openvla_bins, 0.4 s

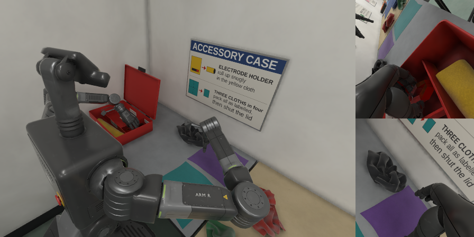R 154 123 895, -1 78 62, 37 -57 73, 96, tips 15 -12 123, 21 104 125, 4 107 125, -12 107 122, -27 101 104. L -311 68 1160, 12 70 70, -75 -40 52, 26, tips 17 -29 124, 21 -70 125, 4 -70 125, -12 -62 120, -27 -67 110. Base. Camera 1559, 5 -83 -55

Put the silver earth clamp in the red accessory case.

128 128 128 128 128 128 255 128 128 128 128 128 128 128 128 128 128 128 128 128 128 128 128 128 128 129 129 128 31 127 128 127 128 128 128 128 128 128 128 127 128 128 128 128 128 128 128
